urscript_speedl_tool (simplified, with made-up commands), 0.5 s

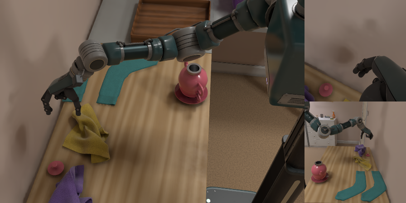R -277 882 692, -2 96 -28, -99 1 10, 78, tips 15 0 124, 23 93 125, 6 93 125, -10 40 66, -22 40 59. Base. Camera 1135, 0 77 64, 100 0 0

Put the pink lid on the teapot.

speedl(in_tool([0.083, 0.100, 0.022, 0.01, 0.01, -0.02]), a=5)
rq_move(48)
set_thumb([0.000, 0.000, 0.000])
set_index([0.000, 0.000, 0.000])
set_middle([0.000, 0.000, 0.000])
set_ring([0.000, 0.000, 0.000])
set_little([0.000, 0.000, 0.000])
set_base([0.000, 0.000, 0.000])
